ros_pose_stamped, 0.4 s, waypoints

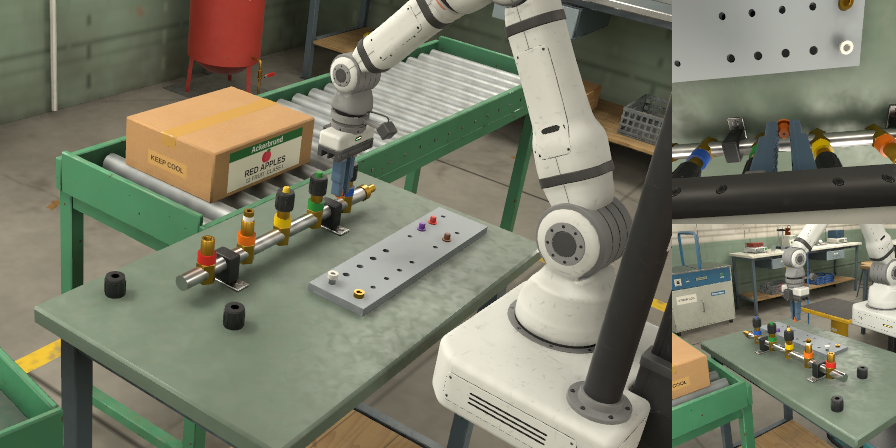R 543 -33 151, 0 -1 -100, -6 100 -1, 11. Base. Camera -378 1245 866, 52 -73 -45, -77 -63 12
pose: {position: {x: 0.5426, y: -0.0335, z: 0.1506}, orientation: {x: 0.029, y: -1.000, z: 0.003, w: 0.002}}
gripper: {position: 0.0114}
base: {forward: 0.0000, left: 0.0000, turn_left: 0.000}

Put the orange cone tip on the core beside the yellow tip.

pose: {position: {x: 0.5952, y: 0.0854, z: 0.1649}, orientation: {x: 0.029, y: -1.000, z: 0.000, w: 0.001}}
gripper: {position: 0.0071}
